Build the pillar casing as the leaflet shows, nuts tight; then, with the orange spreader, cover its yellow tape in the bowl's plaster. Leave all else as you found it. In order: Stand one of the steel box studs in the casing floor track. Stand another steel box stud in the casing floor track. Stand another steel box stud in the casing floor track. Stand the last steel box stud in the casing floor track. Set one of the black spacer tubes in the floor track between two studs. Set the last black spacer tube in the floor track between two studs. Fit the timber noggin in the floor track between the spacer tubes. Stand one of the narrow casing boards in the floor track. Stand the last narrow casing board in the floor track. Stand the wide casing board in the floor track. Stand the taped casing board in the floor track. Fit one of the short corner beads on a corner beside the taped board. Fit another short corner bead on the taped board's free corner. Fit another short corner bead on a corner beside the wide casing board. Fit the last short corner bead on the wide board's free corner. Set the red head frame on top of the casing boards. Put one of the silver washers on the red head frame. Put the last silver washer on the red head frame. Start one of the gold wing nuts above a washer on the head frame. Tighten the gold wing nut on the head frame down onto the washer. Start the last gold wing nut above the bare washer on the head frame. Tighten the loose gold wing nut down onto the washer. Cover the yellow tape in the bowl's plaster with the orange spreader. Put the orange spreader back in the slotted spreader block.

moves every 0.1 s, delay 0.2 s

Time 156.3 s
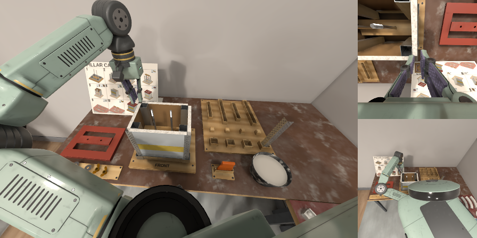C547 R459574349500600500400500508014e417544276 E483547

R541497494
R552501493e513487515
R556502492e516485517
R560502491e519485521
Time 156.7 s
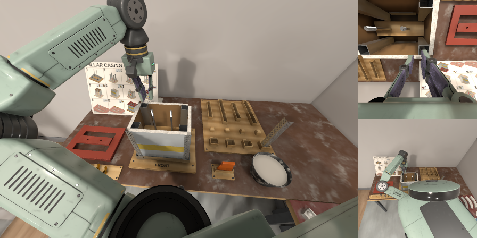C547 R473570347500600500400500508018e421541279 E483547

R562502491500500499500e521488525
R561503491e522499534
R559503491e525500535
R559503491e530502538
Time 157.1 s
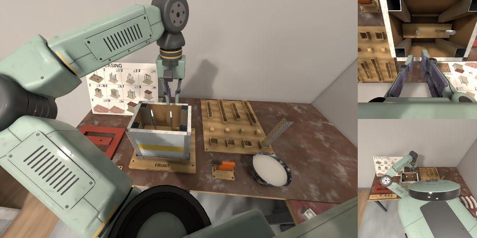C547 R496571343499600500400499508018e429534288 E483547

R561502491e535501538
R561502492e538500536
R561502491e543504537
R559502491e545502531
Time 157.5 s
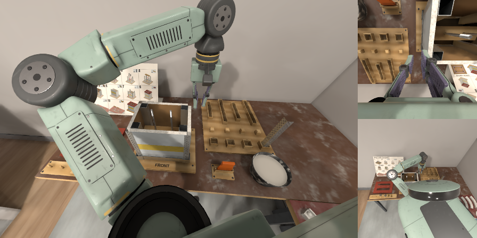C547 R525572339499600500400499508018e442534304 E483547

R559503492e548506531
R560502491e552505528
R560503491
R559502492
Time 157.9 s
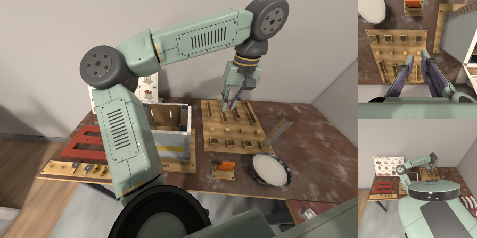C547 R551573335499600500400499508018e462535318 E483547

R559502492e557506514
R560502492e559511512
R559503492
R552502492
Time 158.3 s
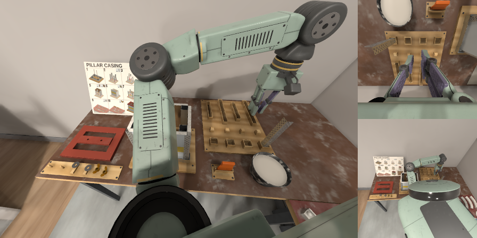C547 R576574331499600499400499508018e486535326 E483547

R543502494
R531501497
R523501498
R513500499
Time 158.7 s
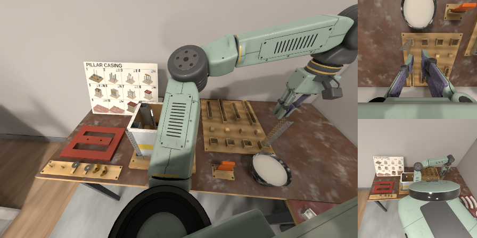C547 R597575327499600500400499508018e508537326 E483547

R506500500
hold
hold
hold
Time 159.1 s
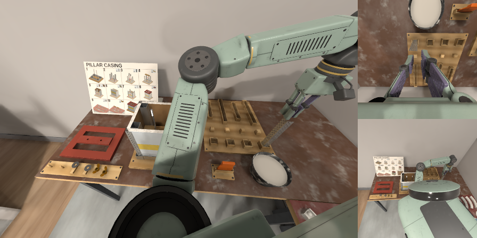C547 R602575327500600500400500508018e515537325 E483547

R500504500
R500509500
R500513500
R499514500
R499512500
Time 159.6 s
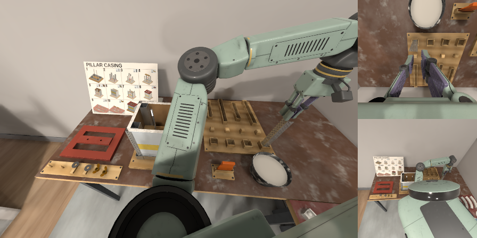C547 R602576327500600500400500508018e514538326 E483547

R500507501
hold
hold
R500500499500500500482
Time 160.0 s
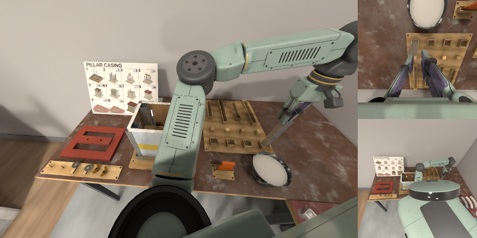C547 R602581327500600500400500508018e513540327 E483547

hold
hold
hold
hold
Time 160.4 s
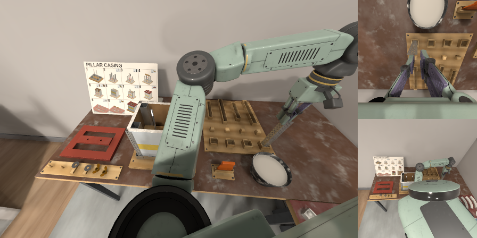C547 R602581327500600500400500508014e513540327 E483547

hold
hold
hold
hold
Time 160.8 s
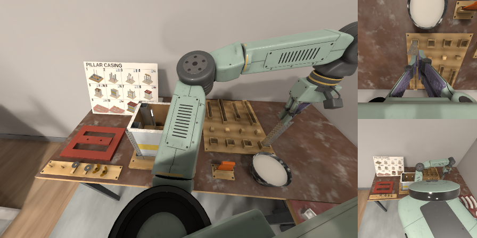C547 R602581327500600500400500508001e513540327 E483547

hold
R500491500
R500480500
R500468500
R499463500500499500500
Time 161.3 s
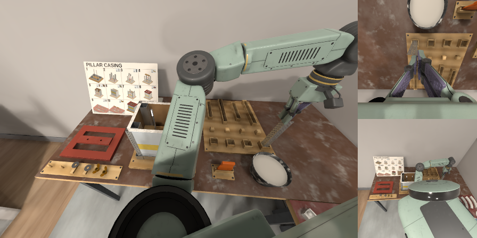C547 R602580327500600500400500508001e514540326 E483547

R494471501500494500500
R488483503500486500500
R478493507500475500500
R470499508500467500500e472499505
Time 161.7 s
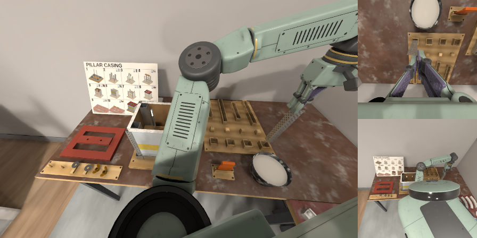C547 R601567327500600500400500505001e515534323 E483547

R467500508500462500500e468501505
R467500509500461501500e469499502
R468500509499461501500e471503503
R468500510499461500500e470502501
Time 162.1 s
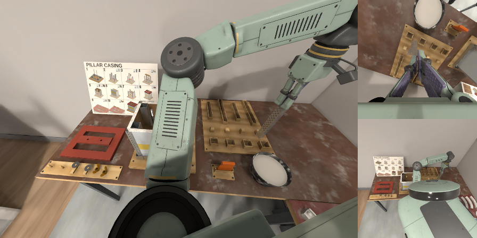C547 R589565330501600501408501460001e503532324 E483547

R468500510500461500500
R468500510500461501500e471498496
R469500510500461500500e473503499
R469500512499461500500e472500495
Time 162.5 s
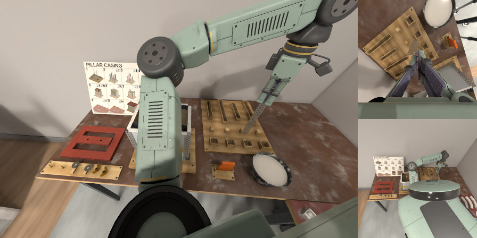C547 R575565334501600501445501416001e490532324 E483547

R469500511499462500500e474498493
R469499511500461501500e475504496
R470500512500461501500e475501494
R470500513500462500500e475494488
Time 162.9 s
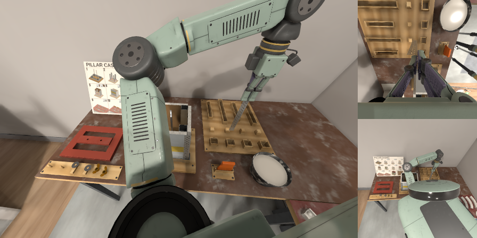C547 R562565339500600500500500400001e477532322 E483547

R468500512500461500500e475501491
R466500511500461500500e475505492
R466500512500462500500e475498487
R464499511500462501500e474492482
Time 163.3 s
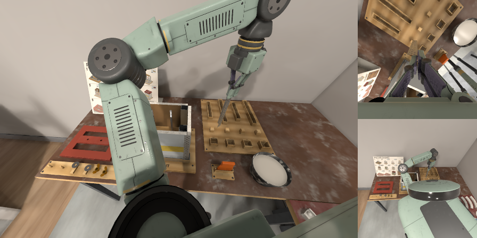C547 R548565344500600500555500417001e466532319 E483547

R460499508500461501500e472501485
R459501505500463500500e471507486
R461504500500470500500e471505482
R466507494499480500500
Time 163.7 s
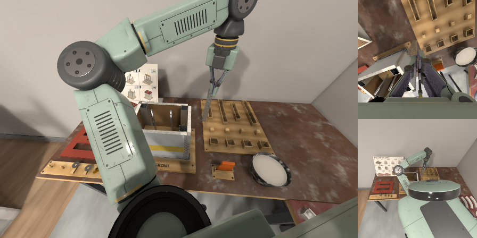C547 R533565349500600501592500460001e455532313 E483547

R475510490500490500500
R483512489
R490510491
R494506494
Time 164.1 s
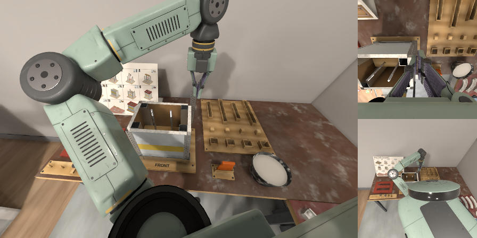C547 R518568347501600501600499492001e443534305 E483547

R497502498
hold
hold
hold
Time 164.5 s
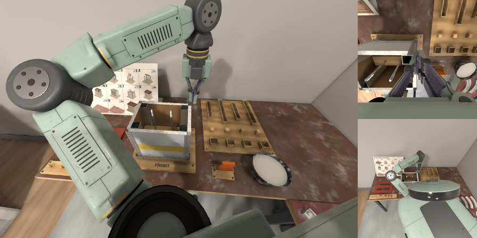C547 R515571344500600501600500492001e439536303 E483547

R500507500
R500513499
R499513499
R499509500
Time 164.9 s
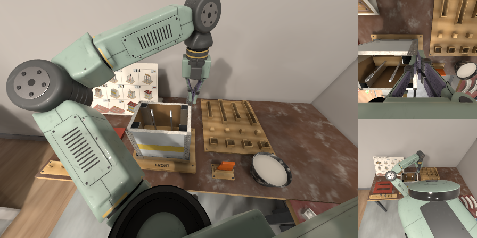C547 R515572344500600501600500492001e439536303 E483547

R500505500
hold
hold
hold
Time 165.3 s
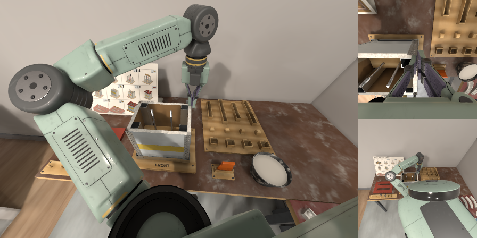C547 R515576344500600500600500492001e438538303 E483547

R500500500499500500510
R500500500499500500508
hold
hold
hold
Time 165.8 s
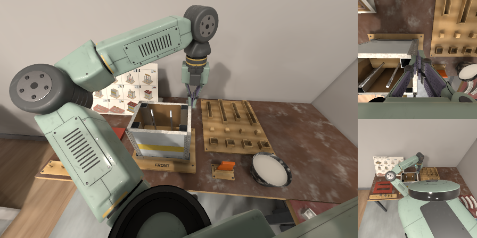C547 R515576344500600500600500492001e438538303 E483547

hold
hold
hold
R500495500
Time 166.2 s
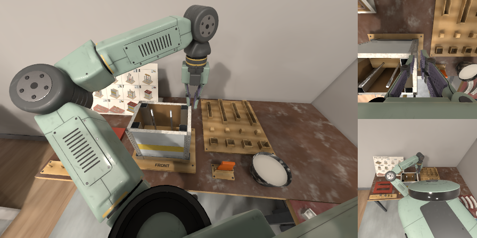C547 R515576344500600500600500492014e438538303 E483547

R500487500
R495482500500498501540
R488480499501495501500
R475483498500490500500
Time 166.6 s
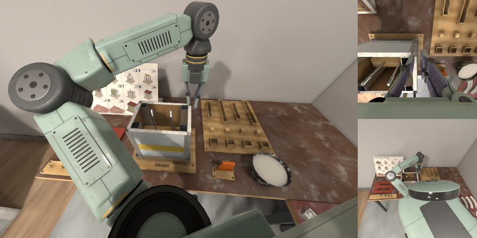C547 R515573344500600500600500492014e438537303 E483547

R459487497500485500500
R448492496500481500500
R442496495500478500500e472506464
R440498495500477500500
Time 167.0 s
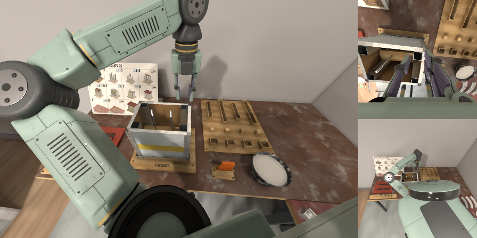C547 R507567344500600500600500503034e433534295 E483547

R439499495500477500500
R444501495499479501500
R451503496499482501500
R455507496500483501500
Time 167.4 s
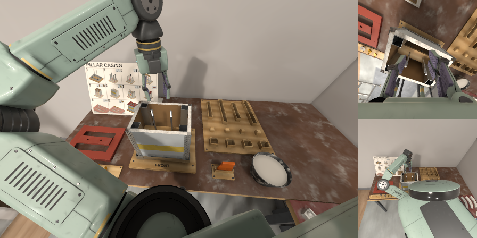C547 R479565341501600501592499538054e422537279 E483547

R451513496500482501500
R446518496500480500500
R445522496500479500500
R446525495500480501500e489517476
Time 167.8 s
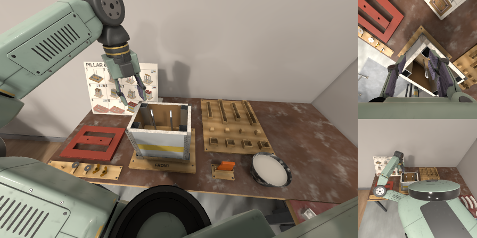C547 R457568340500600500578500562054e416540266 E483547

R447529495500481501500
R447533496500480501500
R448534496500480501500e496508479
R451532496500481501500e499500481
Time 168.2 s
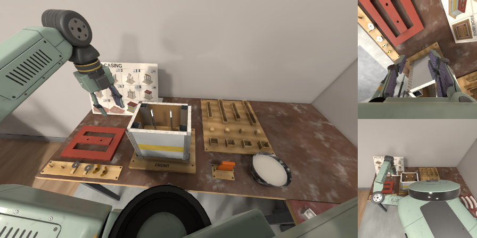C547 R434579338500600500556500583054e411547255 E483547

R454529496500483501500e499502486
R457527497500484501500
R463524497501486500500
R470519498501489500500
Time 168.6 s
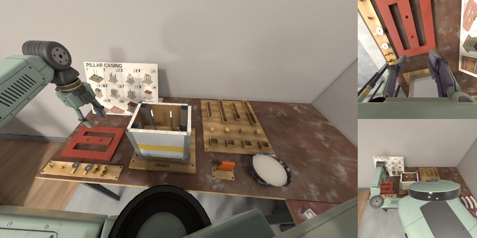C547 R415592336500600499534501594054e410550248 E483547

R477515498500492501500
R484511499500494501500
R489507500500496501500
R494503500500498501500
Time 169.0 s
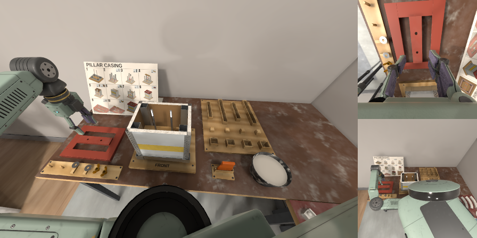C547 R399602335500600500514500599054e409554246 E483547

R498501500
hold
hold
hold
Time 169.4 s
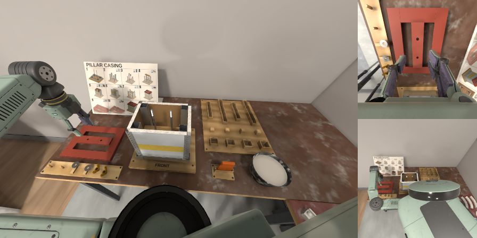C547 R396604335500600499510501600054e409555246 E483547

hold
R500507500500500500495
R500515500
R501527500
R501534500
R500536499501499500500
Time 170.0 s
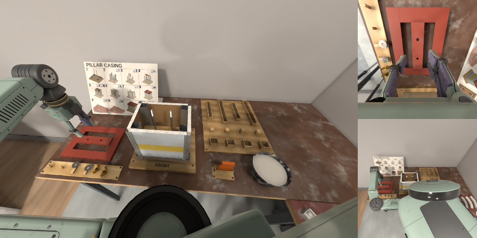C547 R395607335499600499510501600049e408556246 E483547

R500532500
R500525500
R501519500
R500513500
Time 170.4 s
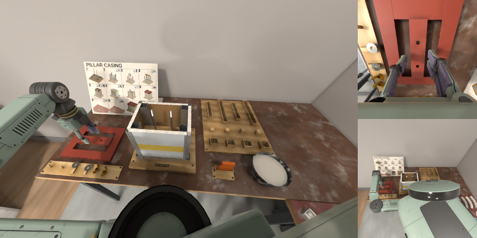C547 R396621335500600500509500600049e407563245 E483547

R500508500
hold
hold
R500500500500500500477
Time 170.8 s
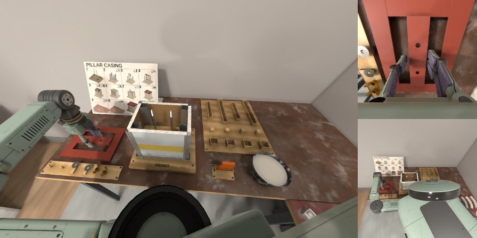C547 R396627335500600500509500600049e406566245 E483547

hold
hold
hold
hold
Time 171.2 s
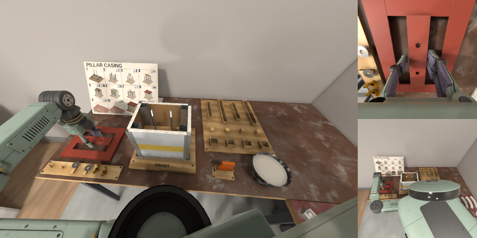C547 R396628335500600500509500600045e406566245 E483547

hold
hold
hold
hold
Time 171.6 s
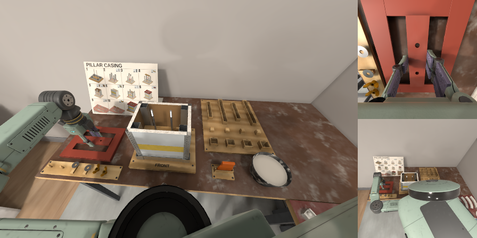C547 R396628335500600500509500600040e406566245 E483547

hold
R500491500
R501480500
R506464500
R512453500
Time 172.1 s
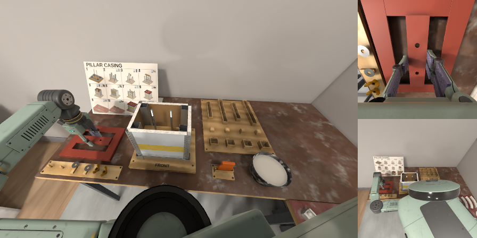C547 R396627334500600500509500600040e407565245 E483547

R520449501e505477502
R526450502
R529452502
R529453502
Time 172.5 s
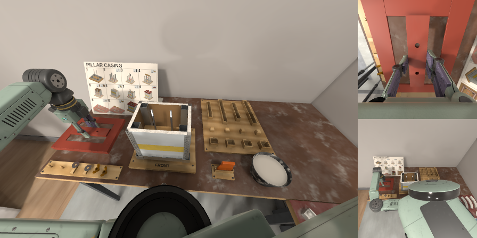C547 R402606335499600501509500600040e408557245 E483547

R530451502
R529451501
R531453501
R534456502
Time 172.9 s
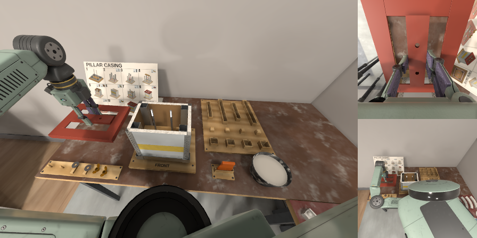C547 R415586335499600500509500600040e412546247 E483547

R540464503e509483512
R546472503e503495517
R551480502e503496519
R552487502499500499500
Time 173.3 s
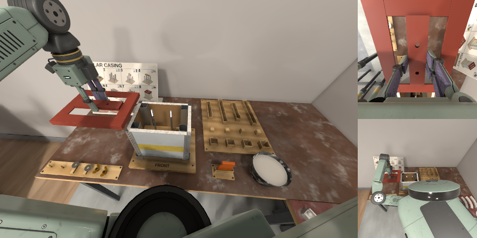C547 R428570336499600500509500600040e416536250 E483547

R555493503
R555497503e509489518
R554499503e505500526
R553500503500499499500e506501528
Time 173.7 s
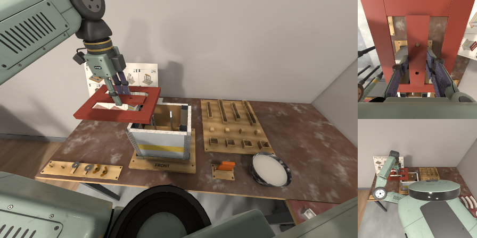C547 R454564337499600500509500600040e419532258 E483547

R548500503e508499527
R543499502e507503528
R534499502e506503524
R526500502e507498516
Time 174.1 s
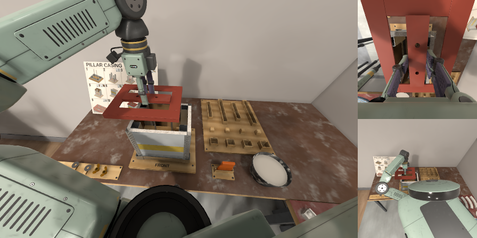C547 R473564338500600499508501600040e422531269 E483547

R517500501e505496508
R510500500
R504500500
R501499500
